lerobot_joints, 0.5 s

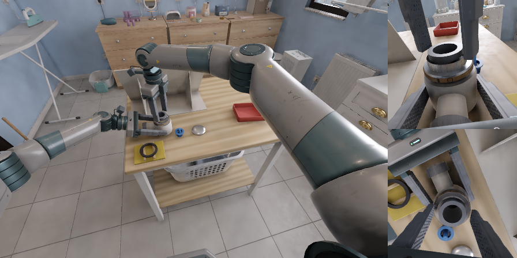R joints 93 3 -99 60 -83 84 -3, 717 30 108, 0 -1 -100, 87 -50 0, 68. L joints 64 31 -84 66 -30 48 -94, 716 30 29, 6 -94 -34, -100 -7 0, 83. Torso joints 669. Camera 136 -13 595, 68 -13 -72, -18 -98 0
{"right_j1.pos": 93.2, "right_j2.pos": 3.1, "right_j3.pos": -99.2, "right_j4.pos": 60.2, "right_j5.pos": -83.1, "right_j6.pos": 83.8, "right_j7.pos": -3.5, "right_grip.pos": 53, "left_j1.pos": 64.5, "left_j2.pos": 31.2, "left_j3.pos": -84.1, "left_j4.pos": 65.9, "left_j5.pos": -30.2, "left_j6.pos": 47.9, "left_j7.pos": -93.5, "left_grip.pos": 65, "t1.pos": 668.7}

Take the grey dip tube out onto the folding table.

{"right_j1.pos": 93.2, "right_j2.pos": 3.2, "right_j3.pos": -99.2, "right_j4.pos": 60.2, "right_j5.pos": -83.0, "right_j6.pos": 83.7, "right_j7.pos": -3.6, "right_grip.pos": 30, "left_j1.pos": 64.3, "left_j2.pos": 31.2, "left_j3.pos": -84.0, "left_j4.pos": 65.7, "left_j5.pos": -30.1, "left_j6.pos": 47.9, "left_j7.pos": -93.8, "left_grip.pos": 57, "t1.pos": 668.6}
